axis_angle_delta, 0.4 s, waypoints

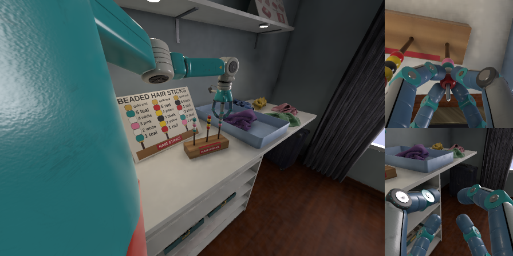R 321 -28 146, 85 53 -1, 38 -61 -70, 30, tips 0 -22 123, 22 0 123, 0 21 123, -22 0 123. L 541 487 172, 1 1 -100, 68 73 1, 13, tips 0 12 123, 14 0 123, 0 -15 123, -13 0 123. Base. Head 58 28. Camera 124 77 408, 47 75 -47, 85 -53 0

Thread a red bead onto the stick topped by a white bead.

right position: 0.0 0.0 0.0; gripper: 2.9; thumb: 0.0 0.0 0.0; index: 0.0 0.0 0.0; middle: 0.0 0.0 0.0; ring: 0.0 0.0 0.0
left position: 0.0 0.0 1.0; gripper: 2.6; thumb: 0.0 0.7 0.0; index: 0.5 0.0 0.0; middle: 0.0 -0.5 -0.1; ring: -0.7 0.0 0.0
base: 0.0 0.0 0.0
